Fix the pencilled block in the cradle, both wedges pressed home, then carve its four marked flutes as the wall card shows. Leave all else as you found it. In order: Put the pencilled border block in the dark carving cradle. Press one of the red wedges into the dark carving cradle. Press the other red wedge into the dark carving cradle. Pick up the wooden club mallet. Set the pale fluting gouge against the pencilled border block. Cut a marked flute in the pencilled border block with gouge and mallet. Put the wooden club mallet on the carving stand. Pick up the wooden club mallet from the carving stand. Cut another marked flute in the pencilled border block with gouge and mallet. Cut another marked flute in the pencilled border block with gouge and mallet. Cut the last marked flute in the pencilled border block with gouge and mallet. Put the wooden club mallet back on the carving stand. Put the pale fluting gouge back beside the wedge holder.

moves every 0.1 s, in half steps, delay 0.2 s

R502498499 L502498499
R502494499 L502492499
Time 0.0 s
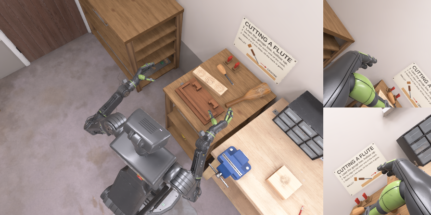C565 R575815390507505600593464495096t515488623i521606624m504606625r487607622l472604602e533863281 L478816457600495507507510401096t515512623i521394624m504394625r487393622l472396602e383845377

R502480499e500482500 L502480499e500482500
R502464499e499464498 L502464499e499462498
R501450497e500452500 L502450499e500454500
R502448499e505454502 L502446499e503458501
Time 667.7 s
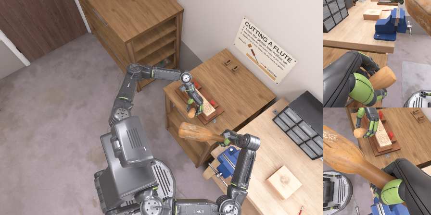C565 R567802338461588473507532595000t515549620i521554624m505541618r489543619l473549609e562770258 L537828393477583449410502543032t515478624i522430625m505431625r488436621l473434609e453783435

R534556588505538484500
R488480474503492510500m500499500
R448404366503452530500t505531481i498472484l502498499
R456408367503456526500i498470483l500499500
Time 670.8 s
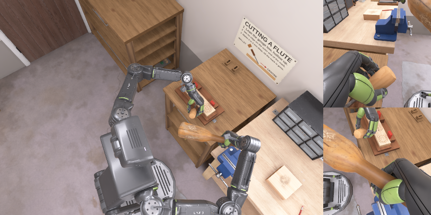C565 R567801336460588474508532594000t515550620i521555625m505541618r489543619l473549609e562772256 L538828392477583449410502543032t516477624i520429625m504431626r488436622l473434609e454784435

L494488501498506496500
L492490502498508496500
L492496502496508497500r501506498
L495502498
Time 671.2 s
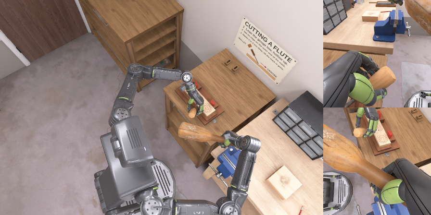C565 R567801336460588474508532594000t515550620i521555625m505541618r489543619l473549609e562772256 L538827393477583449411503546032t515477624i521429625m504431626r487435622l473434609e454784435

Rt506530481i498469482l500499500 L496504497
L498502496
hold
Rl500501500
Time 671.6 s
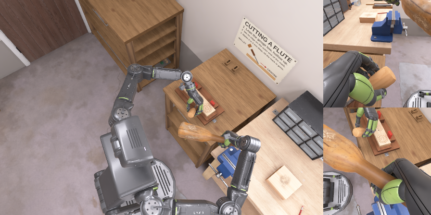C565 R567801336460588474508532594000t515550620i521555625m505541618r489543619l473548609e562771256 L537828393476582448413505548032t514477624i521429625m504431626r488435622l473434609e454785435

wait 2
L493494499
L488492499r500505499
L488496499
L492500498
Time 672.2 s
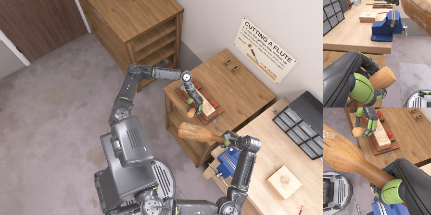C565 R567801336460588474508532594000t515550620i521555625m505541618r489543619l472549609e562772256 L536828393476582448413505548032t514477624i521430625m504431626r488435622l473434609e453784435

L496502497
hold
hold
hold
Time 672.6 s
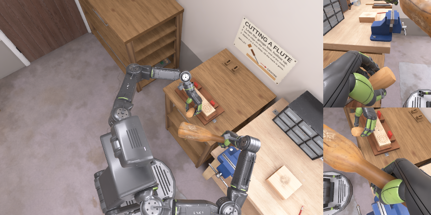C565 R567801336460588474508532594000t515550620i521555625m505541618r489543619l472549609e562771256 L535828393476582448413505548032t513477624i521430625m504431626r487435622l473434609e452784435

L503492496502498504500t504463486m500510496r501506498
L506488494501494506500
L506488494502492508500
L506494494501492506500
L504500495500496504500
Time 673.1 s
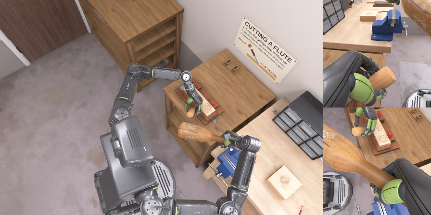C565 R567801336460588474508532594000t515550620i521555625m505541618r489543619l472549609e562772256 L536827393475582448412503547032t514477624i521429625m504431625r488435622l473434609e453784435

L500504496
L498502496
hold
hold
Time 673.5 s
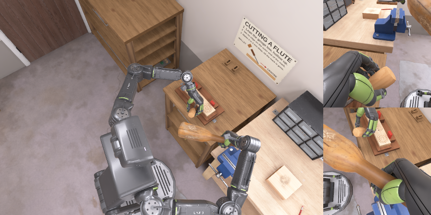C565 R567801336460588474508532594000t515550620i521555625m505541618r489543619l472549609e562771256 L537827393474581448410499544032t514477624i521429625m504431625r488435622l473434609e454784435

L499494498
Rt506529482i498468481 L501492497
L501496497
L500500496
L498502496
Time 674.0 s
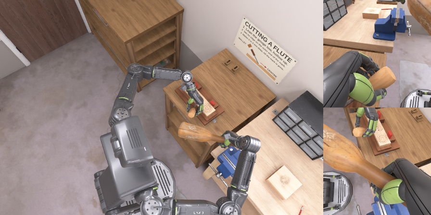C565 R567801336460588474508532594000t515550620i521555624m505541618r489543619l472549609e562771256 L537827393474581448410499544032t514477624i521429625m504431625r488435622l473434609e454784435

hold
hold
hold
R523526547503518494500
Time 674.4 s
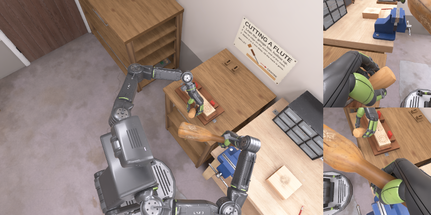C565 R567801336460588474508532594000t515550620i521555624m505541618r489543619l472549609e562771256 L537828393474581448410499544032t514477624i521429625m504431625r488435622l473434609e454784435

R549556594502534483500e497502570
R551572616502544478500 L499500498
R535554590505536484500
R489478476505492509500 Lt505463486i500522493
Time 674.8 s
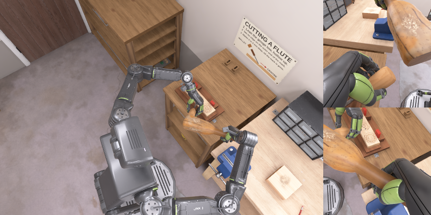C565 R574810349465591479525531592000t515550620i521554624m505541618r489543619l472549609e561772263 L537828392474581448410499544032t514477624i521429625m504431625r488435622l473434609e454784435

R453402366503452530500t507530481l502499500
R458406368503456526500l501499500
R477454437504478516500
R494488489
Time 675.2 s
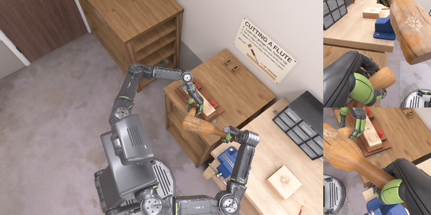C565 R571803340462589474512532594000t515549620i521554624m505540618r489543619l473549609e561771262 L537828393474581448410499544032t514478624i521430625m504431625r488435622l473434609e454784435

hold
Rt507529482
hold
hold
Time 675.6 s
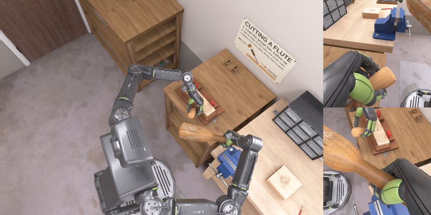C565 R570801337461588473507532594000t515550620i521554624m505540618r489543619l472548609e562771258 L537828393474581448410499544032t514478624i521430625m504431625r488435622l473434609e454784435

hold
L497496495
L497496495t505463486r500505499
hold
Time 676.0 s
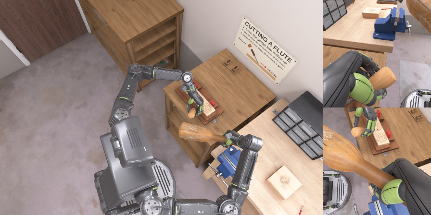C565 R569801336461588473507532594000t515549620i521554624m505540618r489543619l472548609e562771258 L537828392474581448410499544032t514478624i521430625m504431625r488435622l473434609e454784435

hold
hold
R504494500501500502500
R514494506500500496500
R528494514499498485500
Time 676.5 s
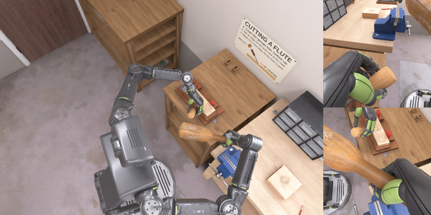C565 R570801336461588473507532594000t515549620i521554624m505540618r489543619l472548609e562771258 L537828392474581448410499544032t515478624i521430625m504431625r488435622l473434609e454784435

R542496523497498474500
R549496528495500469500i498468480
R552496529494500467500e495468541 Le506502499
R554498528495500466500
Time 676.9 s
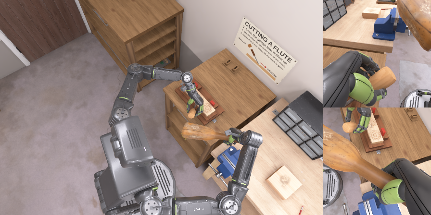C565 R576801340474592470511534593000t515549620i521554624m505540618r489543619l472548609e561767263 L537828392474581448410499544032t515478624i521430625m504431625r488436622l473434609e454784435

R556498529495498466500
R557498530494498464500
R557498530493500463500
R550500530493500463500
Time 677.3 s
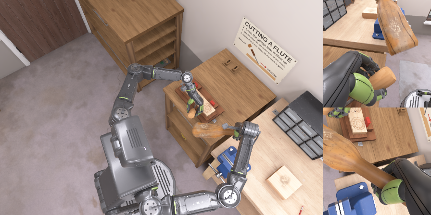C565 R589802346500593464520535591000t515549620i521554624m505540618r489543619l473548609e560762271 L537828392474581448410499544032t515478624i521430625m504431625r488436622l473434609e454784435

R535500527494498464500
R510500522495498466500
R486502517496498468500
R462504514496498471500
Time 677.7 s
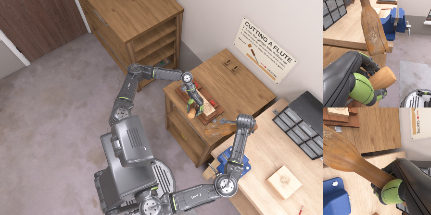C565 R601803353527587458529534589000t515549620i521554624m505540618r489543619l473548609e558759280 L537828392474581448410499544032t515478624i521430625m504431625r488436622l473434609e454784435

R449504511496500471500
R446504509496500472500e495490516
R450504509496500475500i498468480
R464502506498500483500
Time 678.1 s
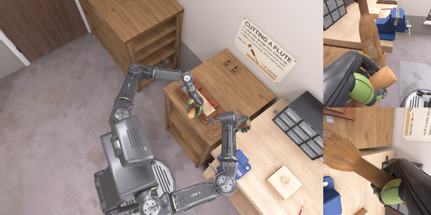C565 R596805357548575454537530588000t515550620i521554624m505540618r489543619l473548609e558759281 L537828392474581448410499544032t515478624i521430625m504431625r488436622l473434609e454784435

R477500503500500491500
hold
R495496496501500502500
hold
